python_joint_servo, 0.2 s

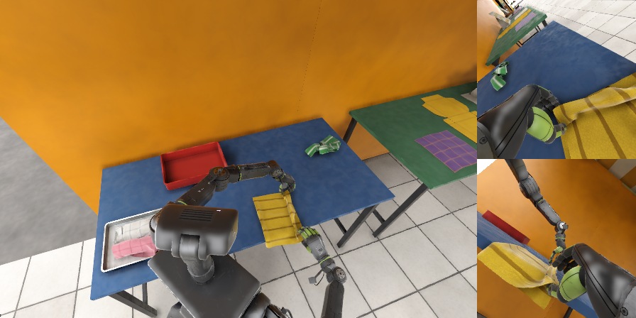R joints 15 34 -26 78 138 -53 -103, 487 -127 827, 33 75 -58, 24 52 82, 35, tips 15 21 124, 21 71 125, 4 71 125, -12 70 122, -28 70 110. L joints 77 12 -94 41 94 -46 -5, 658 67 827, -13 -2 -99, -83 54 10, 31, tips 15 -24 124, 21 -70 125, 4 -69 125, -13 -69 122, -29 -68 110. Torso joints 415. Base. Camera -52 -202 1909, 51 44 -74, 64 -77 -2
right.servo_j([0.269, 0.602, -0.462, 1.363, 2.406, -0.916, -1.803])
right.gripper.move(0.035)
right.move_thumb(0.015, 0.021, 0.124)
right.move_index(0.021, 0.071, 0.125)
right.move_middle(0.004, 0.071, 0.125)
right.move_ring(-0.012, 0.070, 0.122)
right.move_little(-0.028, 0.070, 0.110)
left.servo_j([1.346, 0.210, -1.633, 0.721, 1.639, -0.794, -0.086])
left.gripper.move(0.031)
left.move_thumb(0.015, -0.024, 0.124)
left.move_index(0.021, -0.070, 0.125)
left.move_middle(0.004, -0.069, 0.125)
left.move_ring(-0.013, -0.069, 0.122)
left.move_little(-0.029, -0.068, 0.110)
torso.move(0.415)
base.move(0.000, 0.000, 0.000)

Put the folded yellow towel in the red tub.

right.servo_j([0.267, 0.605, -0.460, 1.366, 2.407, -0.917, -1.802])
right.gripper.move(0.034)
right.move_thumb(0.015, 0.022, 0.124)
right.move_ring(-0.012, 0.071, 0.121)
right.move_little(-0.028, 0.074, 0.109)
left.servo_j([1.347, 0.196, -1.631, 0.701, 1.639, -0.798, -0.094])
left.gripper.move(0.030)
left.move_middle(0.004, -0.070, 0.125)
left.move_little(-0.027, -0.072, 0.110)
